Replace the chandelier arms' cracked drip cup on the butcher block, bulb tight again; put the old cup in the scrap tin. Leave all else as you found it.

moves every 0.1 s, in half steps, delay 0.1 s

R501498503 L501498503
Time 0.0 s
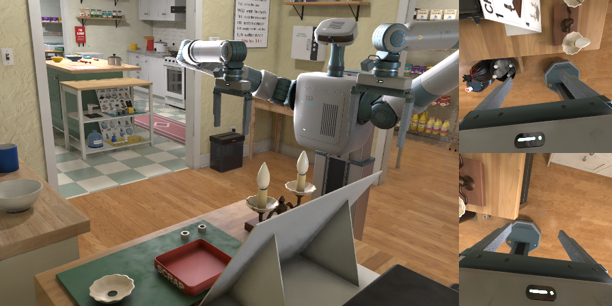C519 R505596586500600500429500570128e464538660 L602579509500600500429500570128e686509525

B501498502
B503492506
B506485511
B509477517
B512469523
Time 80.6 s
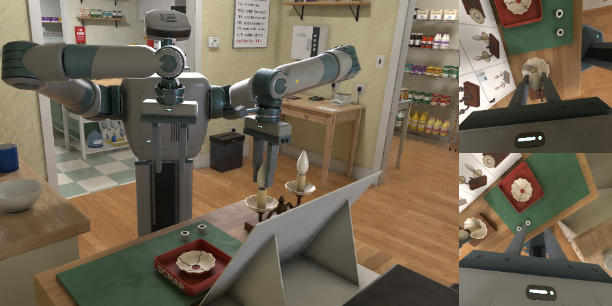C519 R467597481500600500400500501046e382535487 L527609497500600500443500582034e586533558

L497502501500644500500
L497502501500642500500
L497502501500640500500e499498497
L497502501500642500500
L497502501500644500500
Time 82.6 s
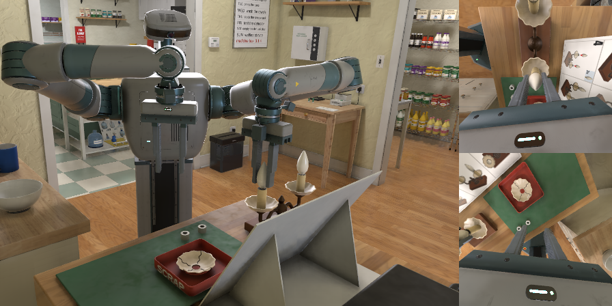C519 R467597481500600500400500501046e382535487 L527610497500600500577500436034e589540556

hold
L497498503500498500500
L497498503500468500500
L497498503500426500500
L497496501500390500500
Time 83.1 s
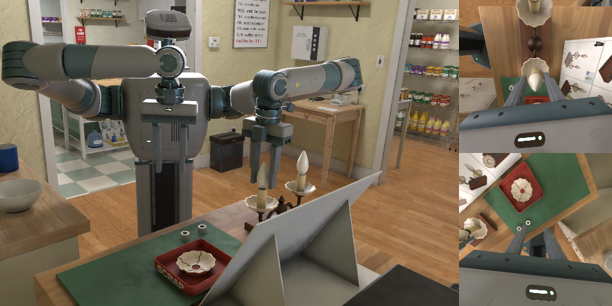C519 R467597481500600500400500501046e382535487 L527610497500600500579500439047e589540556

L497496501500370500500
L497496501500362500500e487470501
L497498503500358500500
L497498501500358500500
L497498501500358500500e487472501
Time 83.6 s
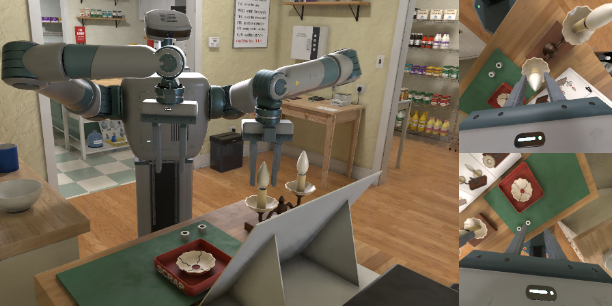C519 R467597481500600500400500501046e382535487 L527610497500600500598500517047e587534557

L499496502500358500500
L499496502500358500500
L499498504501358498500e482470502
L497498503501358498500
L497498503500358500500
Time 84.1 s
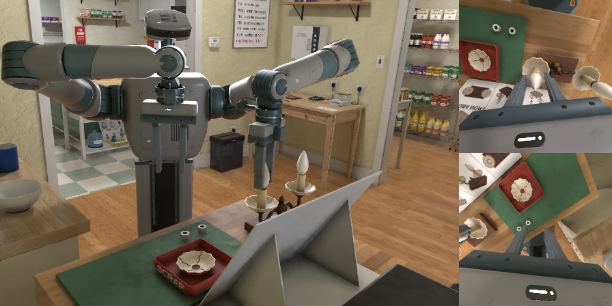C519 R467597481500600500400500501046e382535487 L527610497500600500541500591047e584527559

L497496501500358500500e480466503
L497496501500358500500
L499496502500358500500
L497496501500358500500e473462503
L497498503500358500500
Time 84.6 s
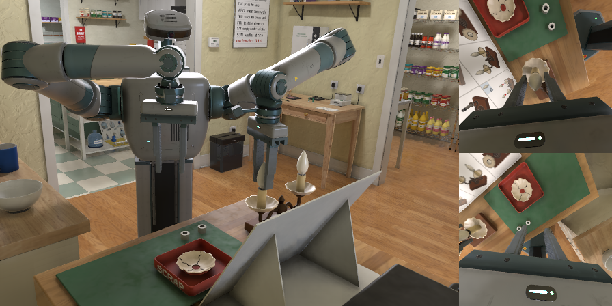C519 R467597481500600500400500501046e382535487 L527610497500600500448500585047e580520560

L497498503500358500500
L499498502500356500500
L499498502500356500500e468462501
L499496502500358500500e477476498
L499496502500358500500e489490496
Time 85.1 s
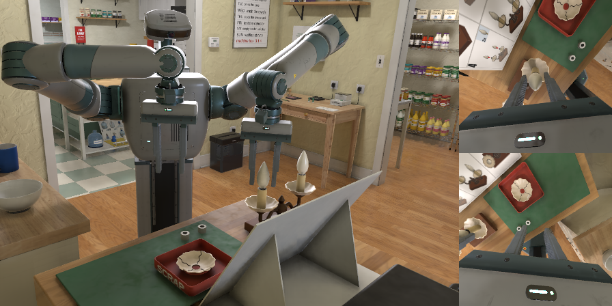C519 R467597481500600500400500501046e382535487 L527610497500600500400500504047e574511562

L499498502500358500500e496500494
L499498502500358500500e498504495
L497498501500358500500e498504495
L497498501500358500500e500504496
L497496501500360500500e500504494
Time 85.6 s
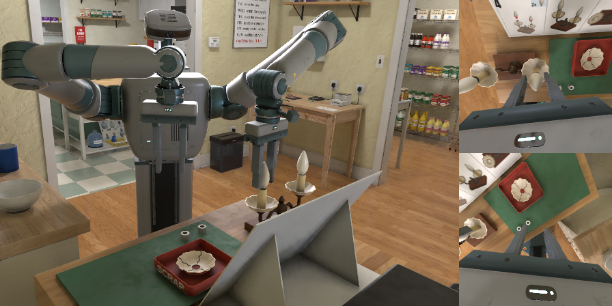C519 R467597481500600500400500501046e382535487 L527610497500600500440500420047e572510562

L497498503500388500500
L499498504500430500500e500504496
hold
L499498502500490500485
L497498501
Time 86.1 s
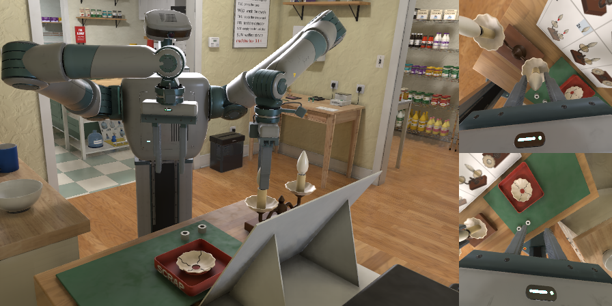C519 R467597481500600500400500501046e382535487 L527610497500600500504500400047e572510562

hold
hold
L497498501498546499497e523530491
L497500501500590500500
L497502501500626500500
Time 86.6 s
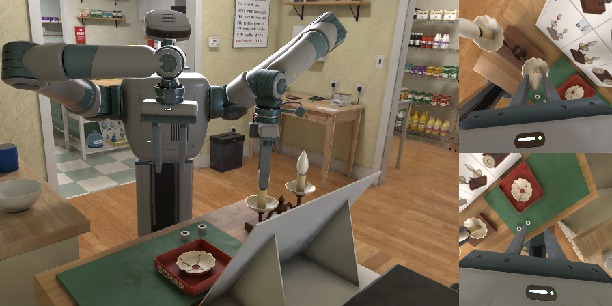C519 R467597481500600500400500501046e382535487 L527610497500600500495500400033e573510562

L497502501500640500500e537554486
L497502501500646500500
L497502501500648500500
L497502501500650500500e528550487
L497502501500650500500
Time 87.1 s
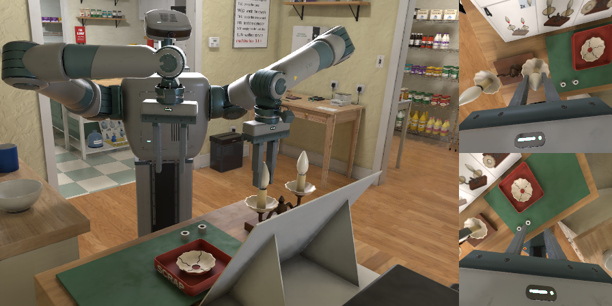C519 R467597481500600500400500501046e382535487 L527610497500600500416500446033e580520560

L499502502500650500500
L499502502500648500500e519546488
L499502502500648500500
L499502502500648500500e516544487
L499502502500648500500
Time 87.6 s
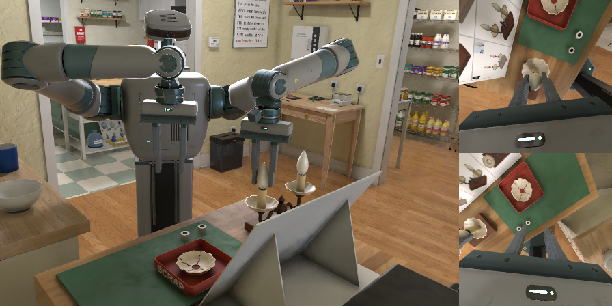C519 R467597481500600500400500501046e382535487 L527610497500600500410500543033e584528559

L499502502500648500500e513540488
L499502502500650500500
L499502502500650500500e509538486
L499502502500650500500
L499502502500648500500
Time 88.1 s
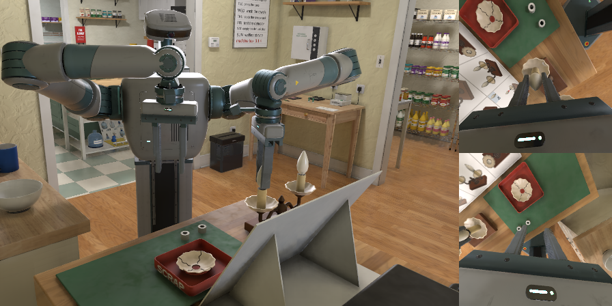C519 R467597481500600500400500501046e382535487 L527610497500600500489500599033e587534557

L499502502500646500500
L499502502500644500500e500510494
L499502502500642500500e497500497
L499502502498642499500
L499502502498642499500
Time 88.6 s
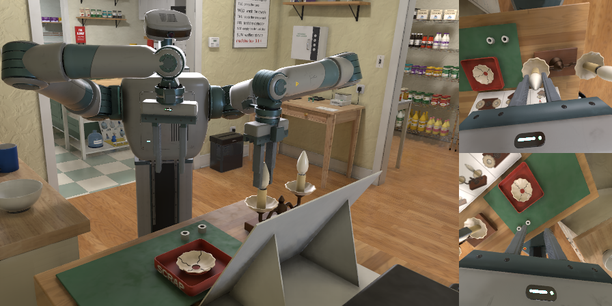C519 R467597481500600500400500501046e382535487 L527610497500600500577500564033e588537557

L499502502500642500500e496500494
L499502502501644498500
L499502504501646498500
L499500504500618500500
L499500504500576500500
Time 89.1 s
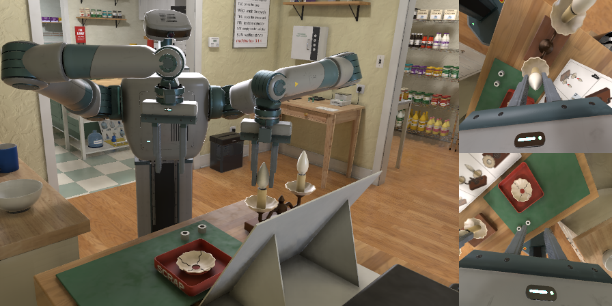C519 R466597481500600500400500501046e382535487 L527610497500600500597500474035e588537556

hold
hold
hold
hold
L499500502500502500526
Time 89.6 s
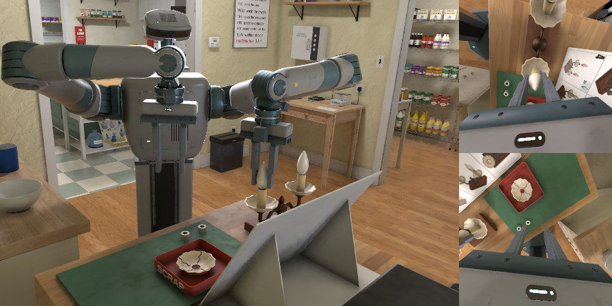C519 R467597481500600500400500501046e382535487 L527610497500600500588500453033e588538556

hold
hold
hold
L497496501
L497482501
L497460501e491470507
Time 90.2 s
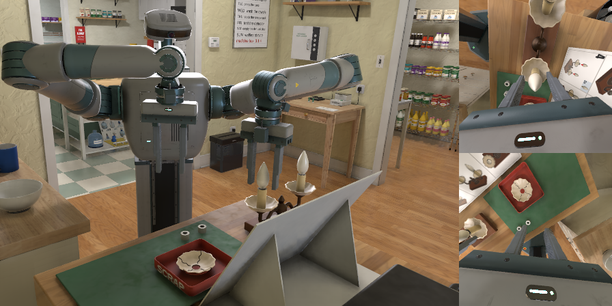C519 R467597481500600500400500501046e382535487 L527611497500600500588500452060e588538556

L497428501e485452511
L497400503500498500518
L494384511500494500500
L487380518500486500538
L480384529500478500500
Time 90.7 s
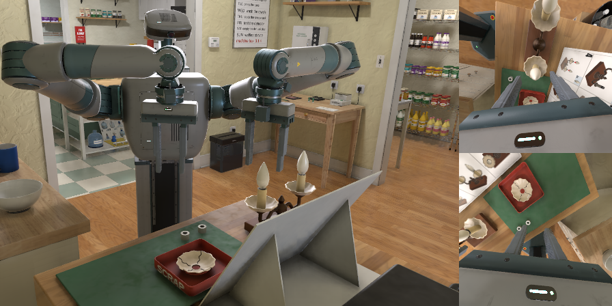C519 R467597481500600500400500501046e382535487 L527595498500600500589500453092e586530559

L473390537500470500500e475444520
L470408540500468500500
L472432539501468498500
L480470529501476498500
L489506517
